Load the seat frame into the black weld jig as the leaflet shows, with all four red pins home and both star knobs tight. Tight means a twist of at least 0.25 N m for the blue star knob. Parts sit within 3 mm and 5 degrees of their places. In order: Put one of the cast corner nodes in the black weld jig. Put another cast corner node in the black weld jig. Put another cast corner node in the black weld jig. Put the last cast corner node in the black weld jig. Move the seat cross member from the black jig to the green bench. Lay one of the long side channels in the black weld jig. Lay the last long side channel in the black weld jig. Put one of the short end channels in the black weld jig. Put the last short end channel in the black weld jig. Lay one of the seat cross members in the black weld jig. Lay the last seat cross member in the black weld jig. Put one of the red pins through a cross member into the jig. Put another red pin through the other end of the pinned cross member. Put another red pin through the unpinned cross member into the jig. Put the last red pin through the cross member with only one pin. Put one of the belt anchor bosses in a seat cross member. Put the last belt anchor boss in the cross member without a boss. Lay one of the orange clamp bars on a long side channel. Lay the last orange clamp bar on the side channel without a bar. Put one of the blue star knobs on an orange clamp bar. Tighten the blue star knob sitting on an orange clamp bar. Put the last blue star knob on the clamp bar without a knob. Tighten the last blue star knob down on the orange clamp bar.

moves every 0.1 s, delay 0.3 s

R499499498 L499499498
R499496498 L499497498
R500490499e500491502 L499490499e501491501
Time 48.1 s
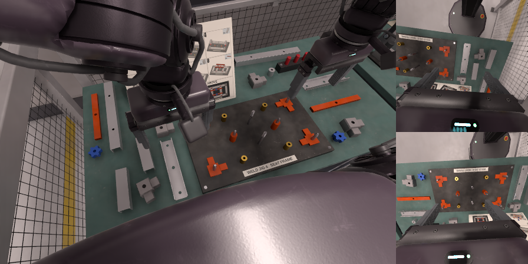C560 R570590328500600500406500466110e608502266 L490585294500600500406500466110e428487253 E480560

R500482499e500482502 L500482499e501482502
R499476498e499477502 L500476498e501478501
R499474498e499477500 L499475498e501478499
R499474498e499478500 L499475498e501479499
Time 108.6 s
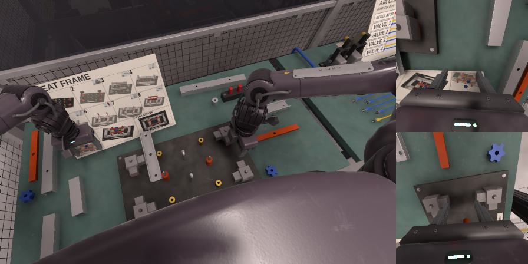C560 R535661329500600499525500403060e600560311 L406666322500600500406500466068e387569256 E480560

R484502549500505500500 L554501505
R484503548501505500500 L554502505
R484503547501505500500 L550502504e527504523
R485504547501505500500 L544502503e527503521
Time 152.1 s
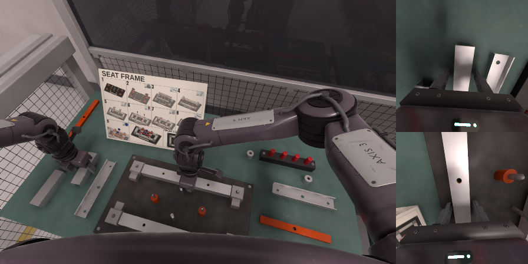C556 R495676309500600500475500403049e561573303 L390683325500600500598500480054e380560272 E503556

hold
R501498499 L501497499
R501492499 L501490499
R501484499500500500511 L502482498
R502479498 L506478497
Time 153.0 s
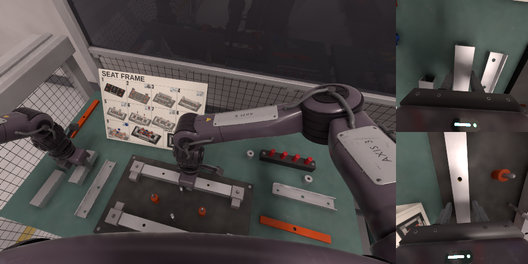C556 R496668309500600500475500403050e564569304 L392674324500600500598500480035e378557268 E503556

R542495501e537489495 L540480486
R549497500 L545481484e501495504
R552498501500501500500 L548482483e503494509
R553500501 L550484481
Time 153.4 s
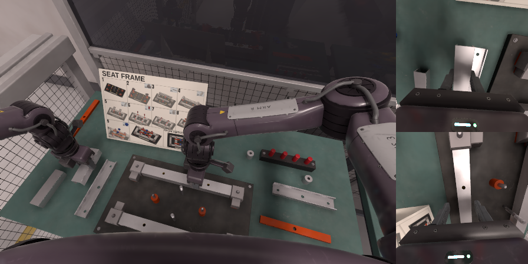C556 R509664310500600500475500403060e577565302 L406666319499600500598501479035e377555265 E503556

R552500501 L551486481500501499500
R552502501 L551488482
R553503501 L551489481499501500500
R553504501e534492474 L552491481
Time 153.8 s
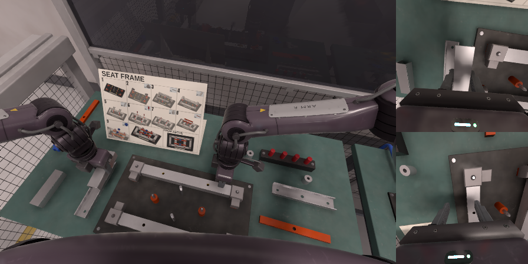C556 R528664311500600500474500403060e596561295 L424660313499600500598501479035e378553269 E503556

R553504502500501500500e530492473 L552492482500501500500e526501537
R552505502e527495472 L552492482e531499539
R550507501e523496474 L551493481
R544509500 L551494481500501500500
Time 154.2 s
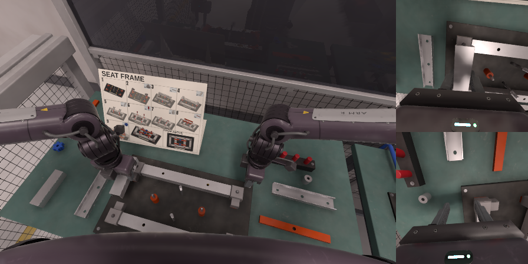C556 R554665312500600500474500404060e611558283 L449655305500600500597500478035e386554283 E503556

R536509500 L551495481
R526509500 L552496481e552503533
R515508500 L551498482e556496530
R506505499 L550499482500501499500e558497523
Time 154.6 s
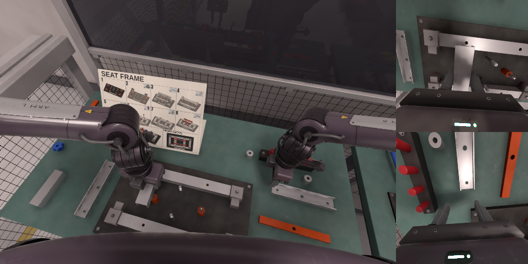C556 R572669312500600500473500404060e620557272 L468653298499600500597501477035e404556299 E503556

L551500481e562494518
L550501481e562499511
R499499499 L549503481500501500500e558506505
L548506482
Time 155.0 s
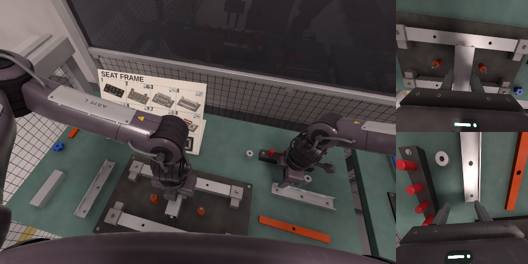C556 R577672312500600500473499404060e620558271 L494652289500600500597500476035e430554310 E503556

L544508483
L538510485
L532511488
L525513490500501499500
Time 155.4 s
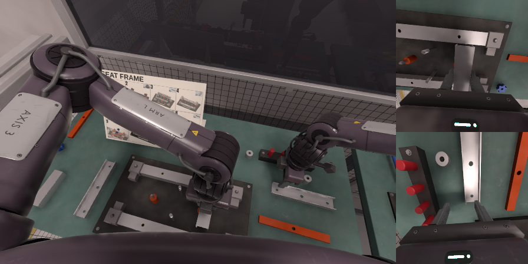C556 R577672313500600500473500404060e620558271 L513655282499600500597501475035e454558310 E503556

L518514492
L511515495
L505514497
L501508498
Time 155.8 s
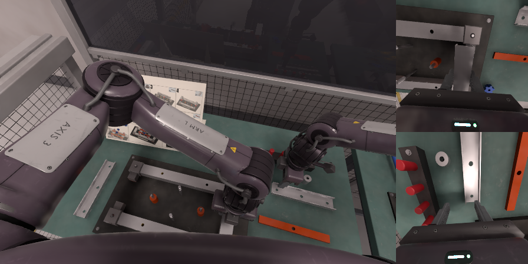C556 R577672313500600500473500404060e620558271 L526661278500600499597500474035e466564307 E503556

hold
L499499499
R499499499
hold
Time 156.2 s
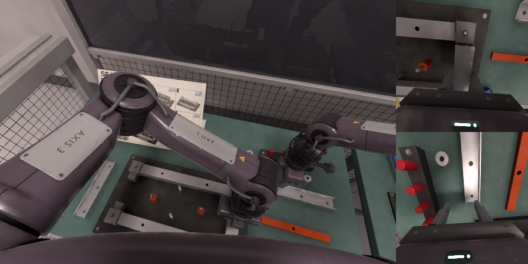C556 R577672313500600500473500404060e620558271 L529665277500600500597500474035e468566306 E503556

hold
R498499499 L498499499
R497499499 L497499499
hold
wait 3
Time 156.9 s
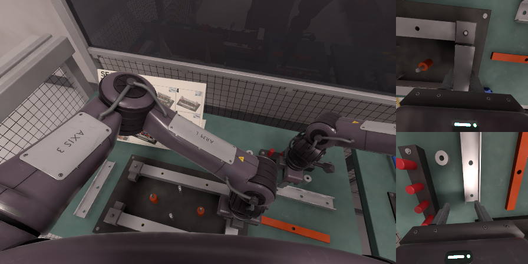C556 R576672313500600500473500404060e620558271 L528665277500600500597500474035e468566306 E503556

L499500499
L500502499501500500500
L500503499
L499504499
L498504499
L499504499
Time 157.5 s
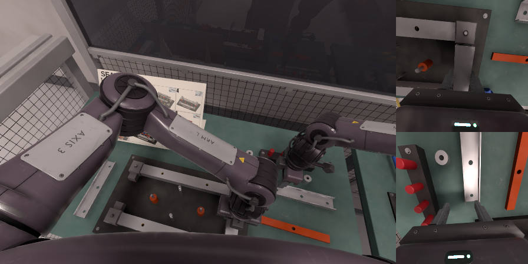C556 R576672313500600500473500404060e620558271 L529666277500600500597500474035e469566305 E503556

L499504500
L499505499
L499505499
L499504499
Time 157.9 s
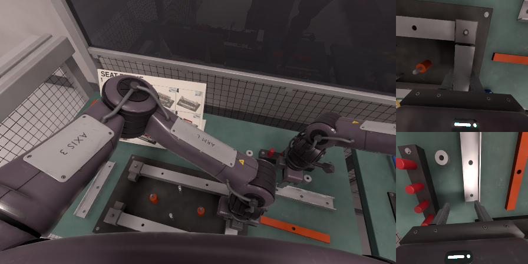C556 R576672313500600500473500404060e620558271 L528669277500600500597500474035e469568305 E503556

L499504499
L499504499
L499504499
L499504499
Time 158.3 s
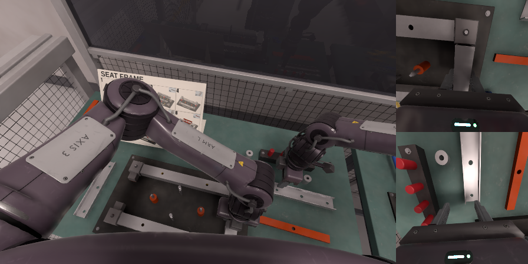C556 R576672313500600500473500404060e619558271 L528671277500600500597500474035e469569305 E503556

L499505499
L499504499
L499504499
L499504499e499507498
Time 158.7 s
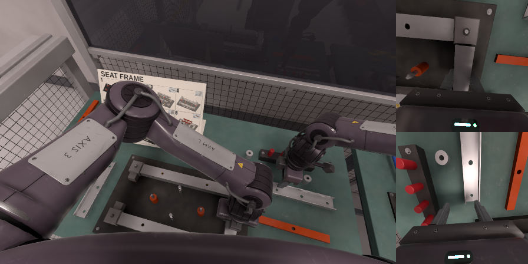C556 R576672313500600500473500404060e619558271 L528673277500600500597500474035e469570304 E503556

L499505499e497510498
L499504499e497510498
L499502499
hold
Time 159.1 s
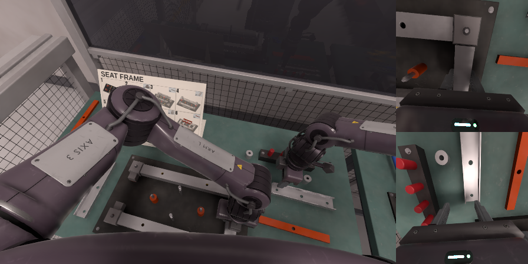C556 R577672313500600500473500404060e620558271 L529676277500600500597500474035e469573304 E503556

hold
L499499499500500500500
hold
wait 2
L499500499500500500513
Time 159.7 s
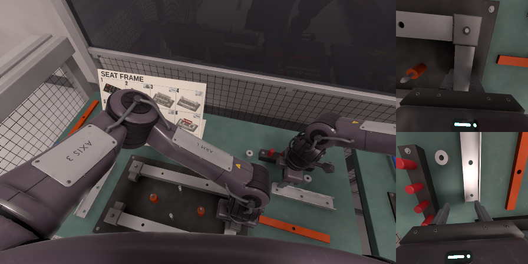C556 R577672313500600500473500404060e619558271 L528676277500600500597500474035e468574304 E503556

hold
hold
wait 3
L499496499
L499489499
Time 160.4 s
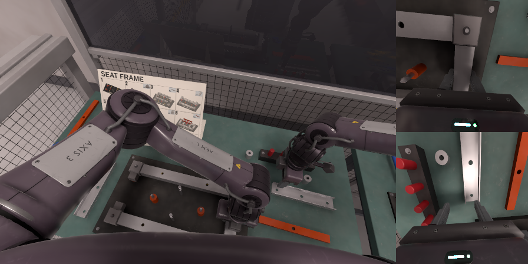C556 R577672313500600500473500404060e620558271 L529676277500600500597500474048e468574304 E503556

L498482499500500501512
L498477499
L496476500
L490479502
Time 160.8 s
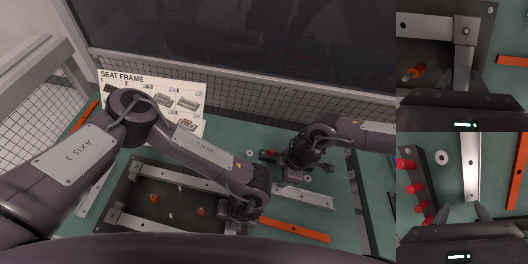C556 R576672313500600500473500404060e620558271 L528673277500600500597500474055e468572304 E503556

L481484505e482485509
L472487507e479477510
L464489510e471477510
L457490513e459482509
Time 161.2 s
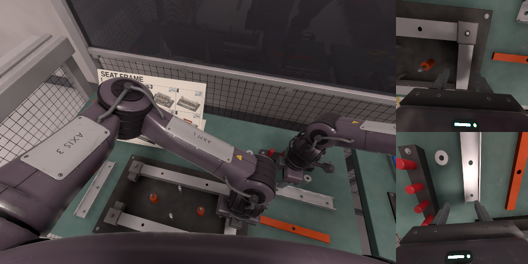C556 R576672313500600500473500404060e619558272 L524663278499600500597501474060e463567307 E503556

L452493514500501500500
L449495515
L448496515
L448498515e442494492
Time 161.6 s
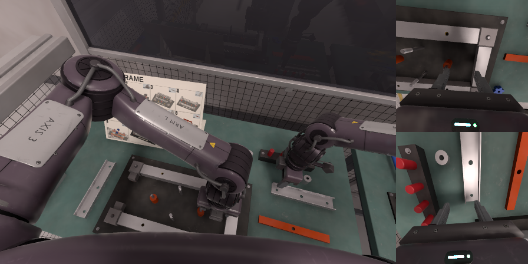C556 R576672313500600500473500404060e619558271 L509659283499600500597501474060e446558311 E503556

L448499515
L447500515
L448501515
L448502515500501500500
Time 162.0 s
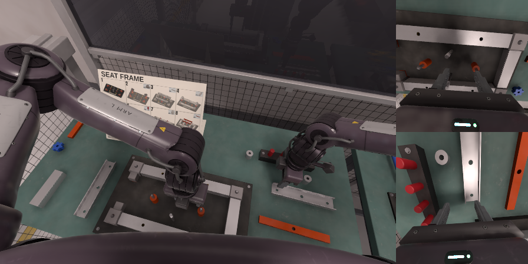C556 R577672313500600500473500404060e620558271 L487658290500600500596501474060e421555307 E503556

L448502515
L448502516
L448503516e458504461
L448503516e463507459
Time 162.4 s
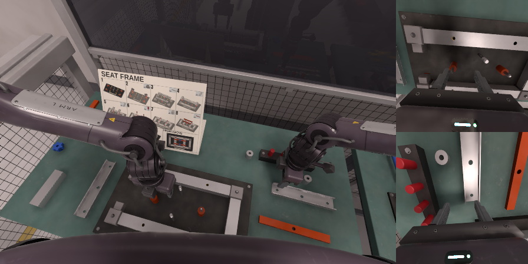C556 R577672313500600500473500404060e620558271 L462658298500600500596500473060e398551295 E503556

L447504515
L449505515e478504466
L449505515e482505469
L449505515500501500500
